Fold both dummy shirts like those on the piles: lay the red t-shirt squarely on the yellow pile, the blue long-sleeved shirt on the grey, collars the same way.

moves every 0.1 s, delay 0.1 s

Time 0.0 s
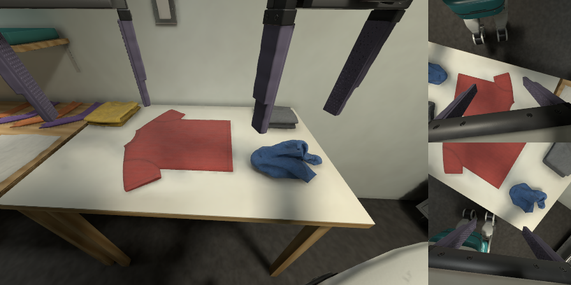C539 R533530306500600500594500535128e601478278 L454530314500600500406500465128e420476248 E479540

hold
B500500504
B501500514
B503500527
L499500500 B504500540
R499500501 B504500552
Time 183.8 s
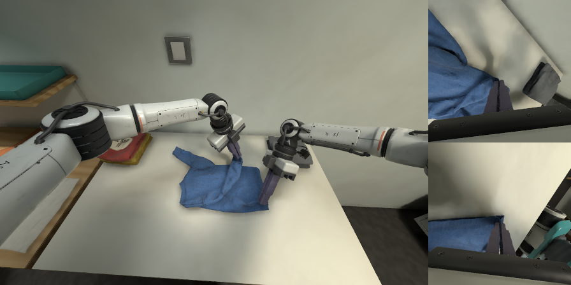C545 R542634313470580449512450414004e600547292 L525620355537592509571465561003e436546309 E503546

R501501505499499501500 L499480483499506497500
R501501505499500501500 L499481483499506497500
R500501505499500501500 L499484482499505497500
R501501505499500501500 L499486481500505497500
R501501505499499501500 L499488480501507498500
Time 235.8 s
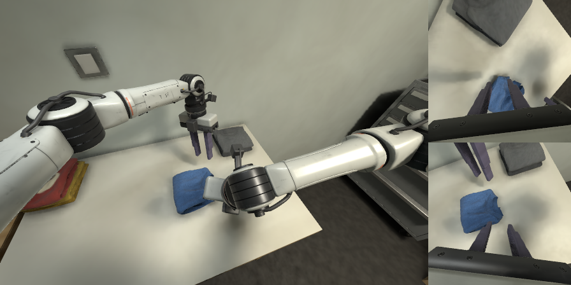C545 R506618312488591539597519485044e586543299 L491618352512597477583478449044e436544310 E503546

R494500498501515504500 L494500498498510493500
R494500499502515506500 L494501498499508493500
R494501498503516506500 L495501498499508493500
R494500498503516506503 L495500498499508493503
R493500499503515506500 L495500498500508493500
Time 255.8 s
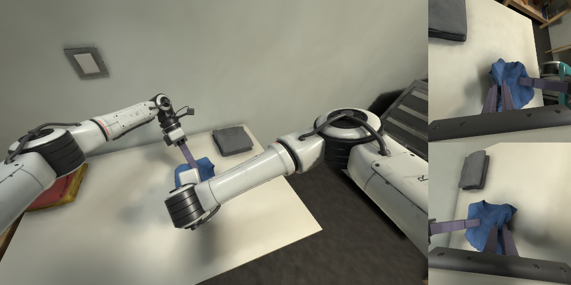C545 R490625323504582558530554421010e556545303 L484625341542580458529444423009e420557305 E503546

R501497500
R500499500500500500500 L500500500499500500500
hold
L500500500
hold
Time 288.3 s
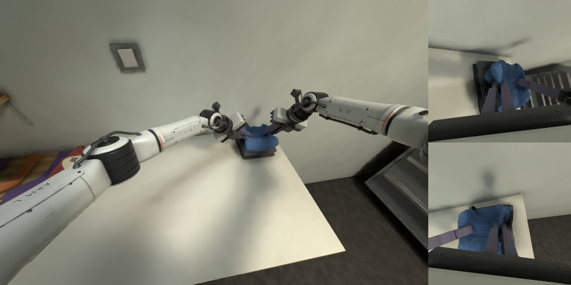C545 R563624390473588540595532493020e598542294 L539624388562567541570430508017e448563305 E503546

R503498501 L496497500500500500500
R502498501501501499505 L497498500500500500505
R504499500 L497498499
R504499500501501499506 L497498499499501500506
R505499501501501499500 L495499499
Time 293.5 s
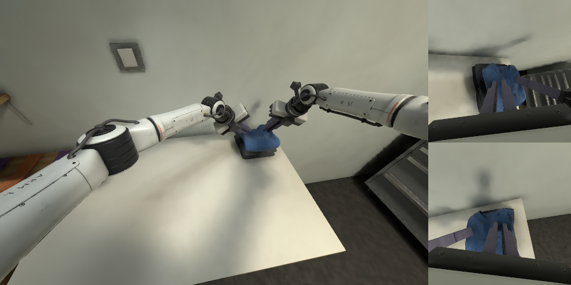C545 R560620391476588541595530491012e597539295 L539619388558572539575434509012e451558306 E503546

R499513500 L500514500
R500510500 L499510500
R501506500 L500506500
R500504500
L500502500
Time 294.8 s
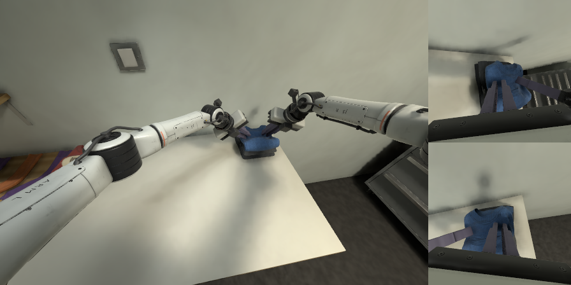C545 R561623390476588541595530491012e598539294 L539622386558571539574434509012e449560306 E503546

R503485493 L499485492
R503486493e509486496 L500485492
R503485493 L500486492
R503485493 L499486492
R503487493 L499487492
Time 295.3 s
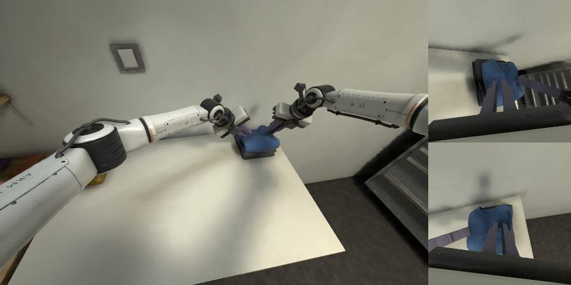C545 R563615386477588542595530491012e604533291 L538614382558571539574434509012e442556308 E503546

R502492496
L500498499
L500500500
R500500500
hold
hold
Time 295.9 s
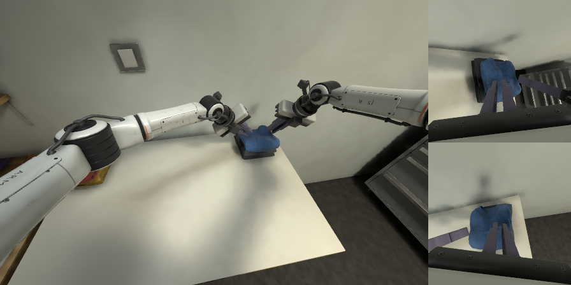C545 R563613385476588541595530491012e605532290 L538612381558571539574434509012e440555308 E503546

R498500492 L507500494
R497500485 L513501487e504495502
R497501484 L513501486e504495502
R498503487 L509501490e503498501
R497505493 L506505494e502502499
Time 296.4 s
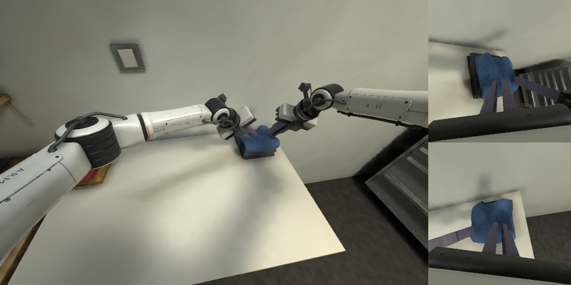C545 R562614379476588542595530491012e609530287 L543613376558571539574434509012e442553308 E503546

R499508496 L504508496
R499513497 L503513498
R499516498 L502516499
R499517499 L501517499
R500516498 L500515499
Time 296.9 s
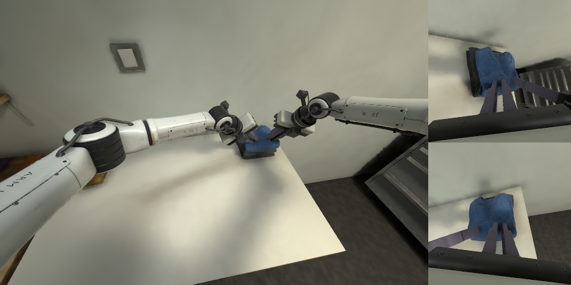C545 R561621377476588541595530491012e608532287 L544620375558571539574434509012e444557307 E503546

R500512499 L501512499
R500509499 L500508500
R500505500 L500505500
hold
hold
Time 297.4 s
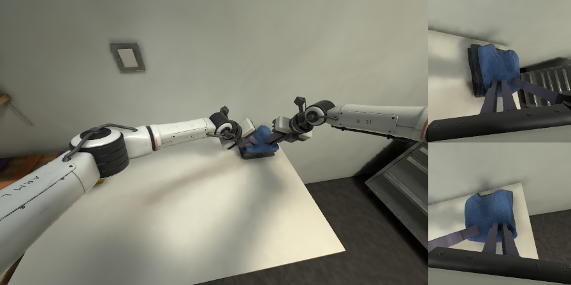C545 R561624377476588541595530491012e608534288 L545623374559571539574434509012e445559307 E503546

hold
R500499500500500500503 L499500500500500501503
R500497500500500500504 L499497500500500501504
R501493500 L498493499
R502489500500500500506 L497489499
R503485500 L497485499
R503482499e503488497 L497481499500500499504
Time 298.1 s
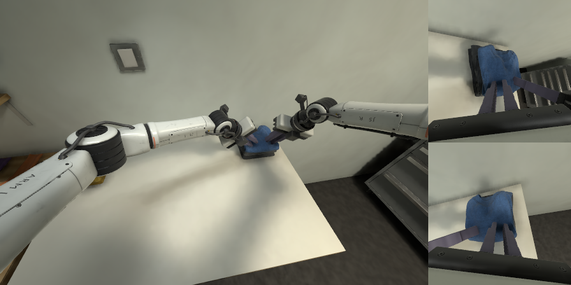C545 R562621377476588541595530491018e609532286 L544620374558571539575434509016e442556307 E503546

R503478499 L496479498
R504477500500500500510 L495478498500500500508
R508484501500501499500 L489484499499501501500
R513492503499501499508 L483493500498501502509
R515496503499502499500 L479497501498501503500
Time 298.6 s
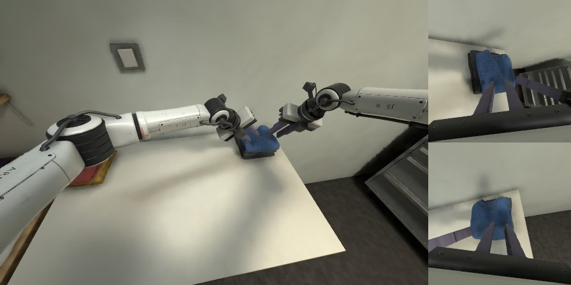C545 R565611377478588542595529490036e611527285 L539610373558572538575435509037e436552309 E503546

R515496503500502499509 L479498501498502503508
R515496503500502499500 L479497501497502502500
R515496504500502499508 L479497501497501502508
R515496503500502499500 L480497501498501502500
R515496503500502499509 L480498501498502502509
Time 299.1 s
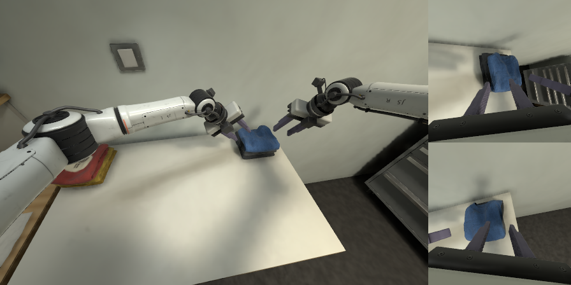C545 R573608379480589542595527487053e613527283 L528608374555576534578439510053e428550308 E503546

R515495503500501499500 L479498501498502503500
R515495503500501499508 L479497501498501503508
R515496503500502498500 L479497501498501502500
R513496503 L481498501498501502500
R508497502500501499500 L488499500
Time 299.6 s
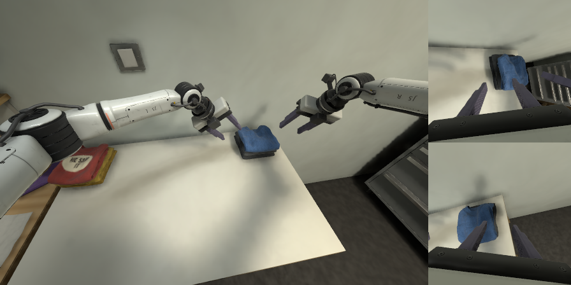C545 R581606380484589542595525484070e614527282 L516607374553580530581442510070e422548307 E503546

hold
R501501500 L500500500
hold
L499500500
R499499498 L497500497500501501500
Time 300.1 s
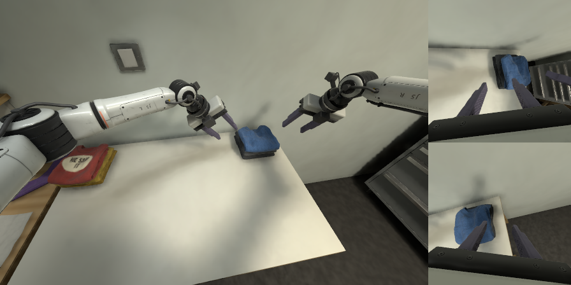C545 R583606380484589542595525483070e614527282 L514607374552580529582443510070e421548307 E503546

R499498494499501500505 L495499494500501502505
R501498489498501501500 L491497489500501502500
R501497485497501501511 L486496484500502503511
R500496480497502501500e508490490 L481496479500503504500
R500495476497503501506e510489487 L478495474499503505507
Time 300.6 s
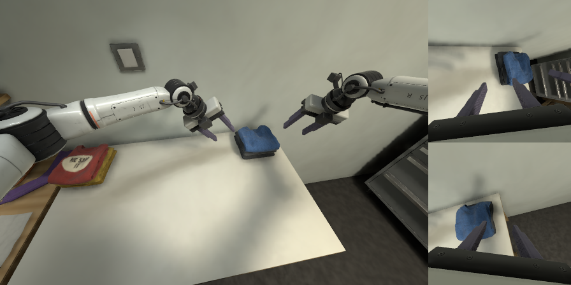C545 R583604375484590540595525481081e617524278 L509605368549582528584447508081e414545305 E503546

R500495473496503501500 L475494471499504506500e475488491
R500495470495503501508 L472494468500504506508e473486489
R501494468494503501500 L470494466500504506500
R501493466494502502508 L469493464499505507508
R500493466495503502500 L468492463499505508500
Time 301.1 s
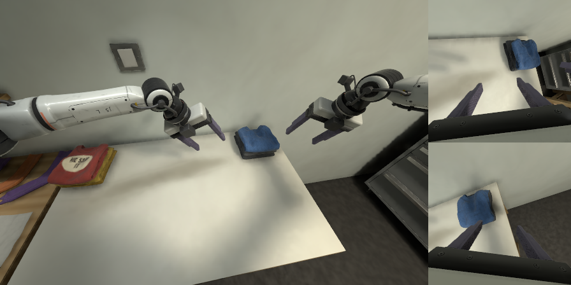C545 R583601359485593533593525473103e624521269 L494602352542587525590456502103e398539298 E503546

R500493465494503502508 L468492462499505508508
R500493465494503501500 L468493462499505507500
R500493467494503501506 L468493463499505507506
R501494468494503501500 L469493465499504507500
R501495469495503502506 L471493467499504507506
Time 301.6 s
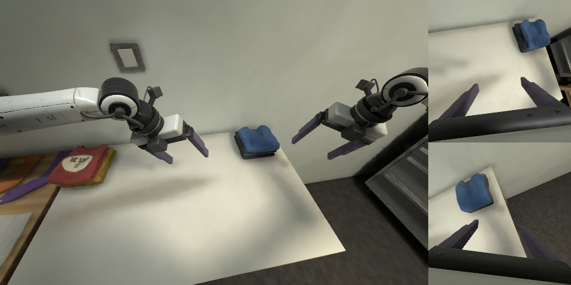C545 R583597340484595525591524465117e630521257 L477598331532592522595469494117e385534287 E503546

R500495472496502502500e507501483 L474494470499504506500
R500495475496502501504e505499486 L477495473499504506504
R500496479496502501500 L480496477499503505500
R501497483496501501500 L484497482499502504500
R500498488497501500500 L489497488500502503500
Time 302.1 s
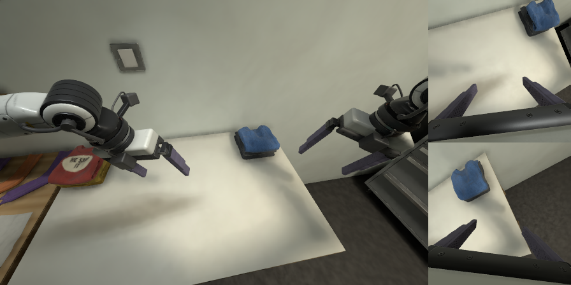C545 R583595326482597519588524460127e634522249 L464595317524595520597478488127e377532277 E503546

R500499493 L493498492
R500500496 L496500496
hold
hold
hold
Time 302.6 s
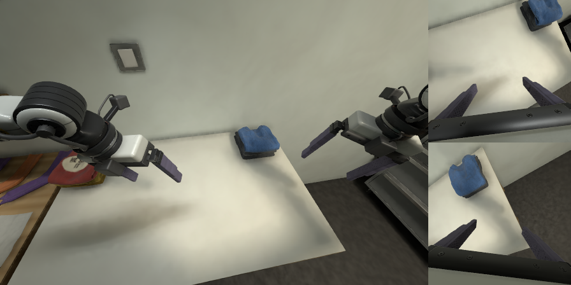C545 R583594323483597517588523459127e634522248 L461594314522596519597480486127e375532275 E503546

hold
hold
hold
hold
hold
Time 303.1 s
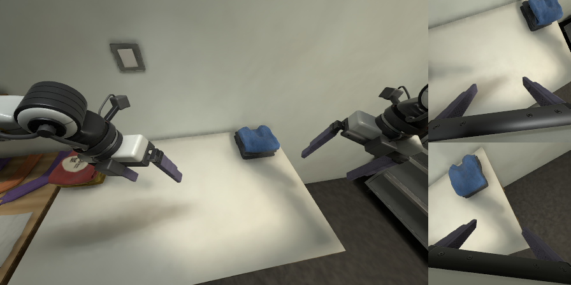C545 R583594323483597517588523459127e634522248 L461594314522596519597480486127e375532275 E503546

hold
hold
hold
hold
hold
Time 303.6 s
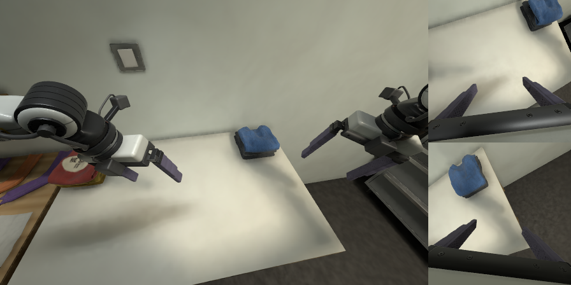C545 R583594323483597517588523459127e634522248 L461594314522596519597480486127e375532275 E503546

done
